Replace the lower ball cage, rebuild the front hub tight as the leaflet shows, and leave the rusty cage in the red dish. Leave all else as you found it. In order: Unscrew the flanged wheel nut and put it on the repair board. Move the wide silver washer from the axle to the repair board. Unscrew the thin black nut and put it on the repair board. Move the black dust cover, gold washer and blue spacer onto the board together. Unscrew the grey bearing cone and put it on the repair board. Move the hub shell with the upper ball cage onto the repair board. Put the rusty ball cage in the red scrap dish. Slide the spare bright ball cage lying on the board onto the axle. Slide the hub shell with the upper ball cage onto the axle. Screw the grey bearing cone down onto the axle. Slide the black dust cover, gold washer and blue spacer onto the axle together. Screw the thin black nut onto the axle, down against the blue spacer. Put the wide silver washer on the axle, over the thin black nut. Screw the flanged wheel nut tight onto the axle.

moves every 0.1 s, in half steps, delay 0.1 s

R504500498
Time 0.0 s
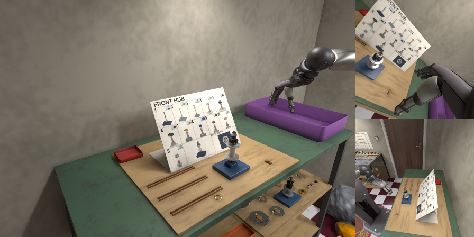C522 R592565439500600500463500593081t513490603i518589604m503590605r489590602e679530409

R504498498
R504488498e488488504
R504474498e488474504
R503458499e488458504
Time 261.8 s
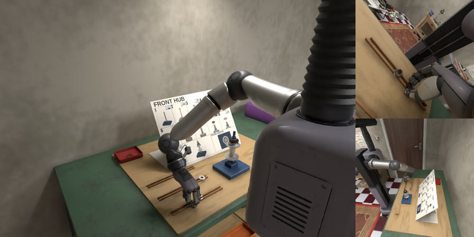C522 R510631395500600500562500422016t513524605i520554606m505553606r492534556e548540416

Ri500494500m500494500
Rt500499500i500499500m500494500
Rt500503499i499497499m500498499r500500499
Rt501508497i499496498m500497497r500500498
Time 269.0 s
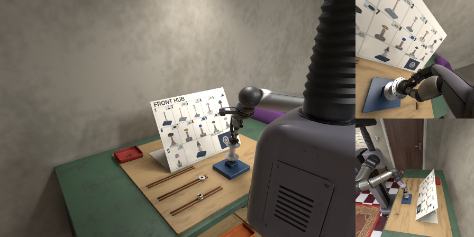C522 R554595444499600498524502597010t512528604i520552606m505549605r492536547e623550403

R498498498502644496500
R496498498502644496500
R494498498500636496500e387418541
R494498498500596496500
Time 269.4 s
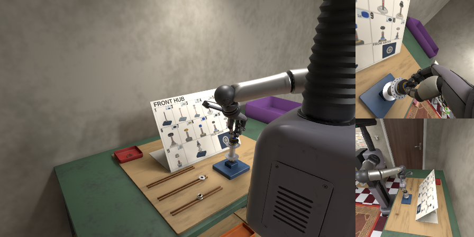C522 R554595444499600500588501548010t514527604i519551606m505548605r492536547e604531414

R496498498500552496500
Rt502511497
hold
hold
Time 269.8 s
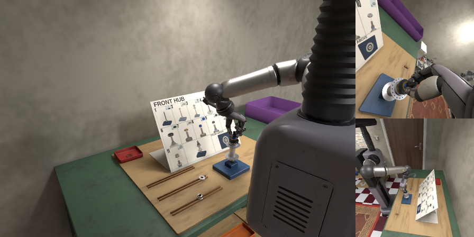C522 R554595444500600500596500527010t514527604i519551606m505548605r492536547e598528415

hold
Rt501505499i500495499m500499500
R498496498500492500500t500500499i500499500m500499500e500486496
R498496500500454500500t500498500i500501500m500501500e523488487
R500498500500412500500t500497500i499503500m500503500
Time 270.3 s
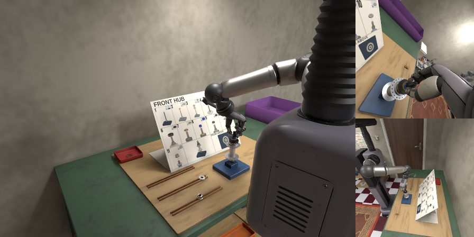C522 R554595444500600500594500533012t513526604i520553606m505549606r492536547e599526415

R500498498500380500500t500496500i499504499m500504499
R500498498500368500500t500495500i500506499m500508499r500499502e619600456
R496500496500366500500i500504499m500509499r500499504
R496500496500368500500i501502500m500506500r500499504e609694421
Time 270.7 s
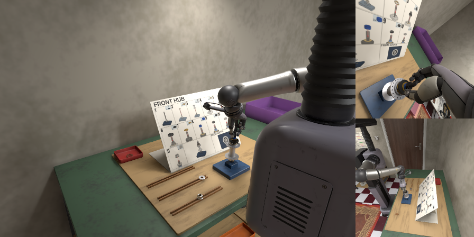C522 R555595444500600499549501587023t513521604i519558605m505556604r492535549e617539408

R496500498502368500500t499499500m501502501r500499505
R502498500504368500500r500499504
R506498502504366500500r500499504
R506498502504364500500r500500502
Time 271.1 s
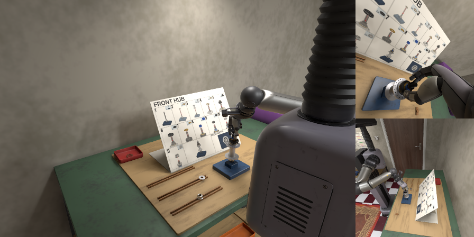C522 R554595444500600499473501596026t513520604i520558605m506559605r492534554e629566393

R504498502502364500500e515530461
R500498502502364500500
R498498502502362502500e491490517
R496498502502362502500
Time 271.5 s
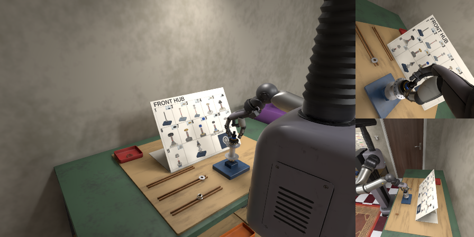C522 R555595444501600499413501549026t512520604i520558605m506558605r492534555e630569389

R496498502502362502500
R496496500502362502500
R496496500500362502500
R498496500500362502500
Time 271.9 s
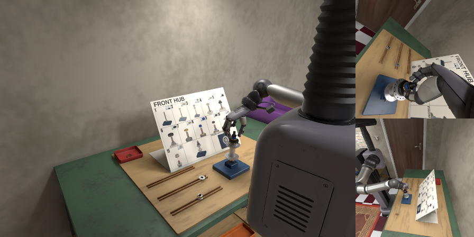C522 R554595444501600500404501471026t512520604i520558605m506558605r492534555e625557400

R500496500500364502500
R498496500500364502500
R494496498500364502500
R492498497500364502500
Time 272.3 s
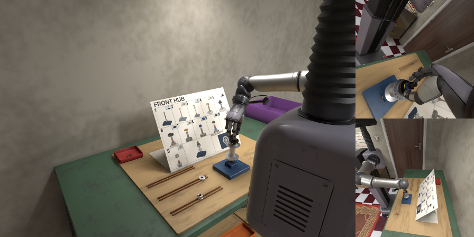C522 R555595445501600500454501411026t512520604i520558605m506558605r492534555e608533412

R492498496498362502500
R496498496498362500500
R496498496498362500500
R498498496500368500500
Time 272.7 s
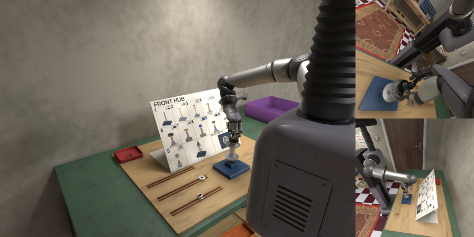C522 R554595445500600500531500405026t512520604i520558605m506558605r492534555e592527417

R498498496500404500500
R500496498500446500500
R500498498
hold
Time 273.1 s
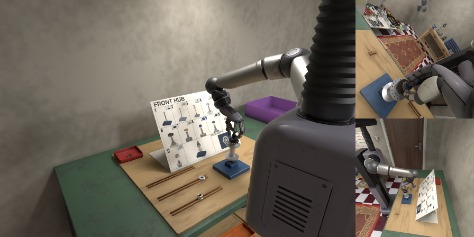C522 R554595444500600499568500427026t512520604i520558605m506558605r492534555e588524417

hold
hold
R500498498t500504500i500495500m500495500
hold
R502498498t500504500i500494500m500494500
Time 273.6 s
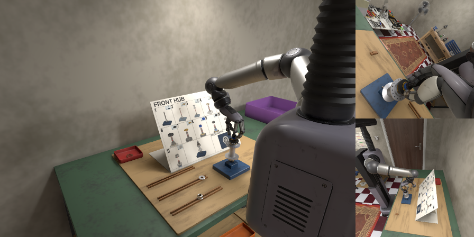C522 R554595444500600499568500427020t512523604i520555606m506555605r492534555e588524417

R502498498t500504500i500494500m500494500
Ri500494500m500494500
Rt500501501i500494500m500494500
Rt501502499i499498499m499498499
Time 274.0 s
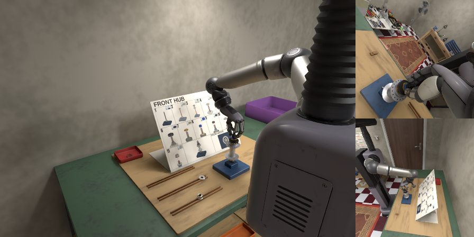C522 R554595444500600499568500427013t512524605i520550606m506550606r492534555e589524417

R500500500500506500500t501508498i499496498m499497498r500500499
R498500500500528500500t502514495i498494497m499495496r500500497
R498500500500558500500t502515495
R500498498502592500500i499492498m500494498
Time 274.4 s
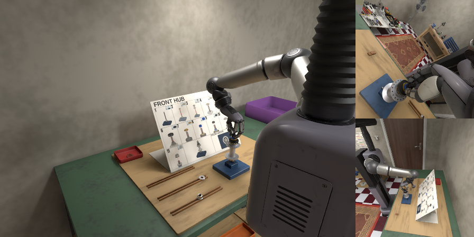C522 R554595444500600499558500418010t512527604i520550606m505549605r492534553e589525417

R500498498500618500500t502513496i499491497m500494498r500500498e551524493
R502498498500634500500r500500498
R502498498500642500500r500500498
R502498498500644500500
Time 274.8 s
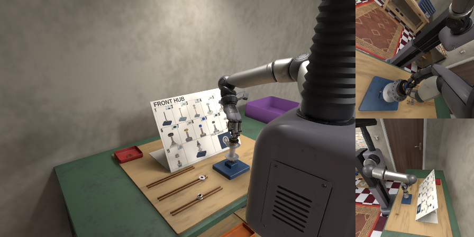C522 R554595445500600501489501401010t511527604i521549605m505549605r492534551e599529415

R502498498500642500500t504513496r500500498
R500500496498640500500
R496500496498636502500e611662429
R496500496500638502500t505512497m500491496r500501498
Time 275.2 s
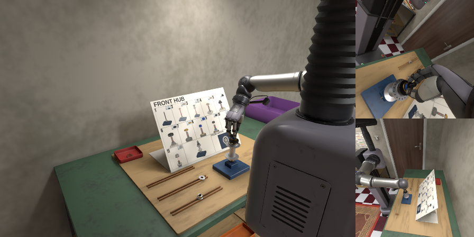C522 R554595445501600500420501440010t510526604i521549605m505549605r492534549e619544406

R500498498500642502500m500494497
R502498498502646500500t506514496m500495498
R502498496502644500500
R502498496502644500500r500501500
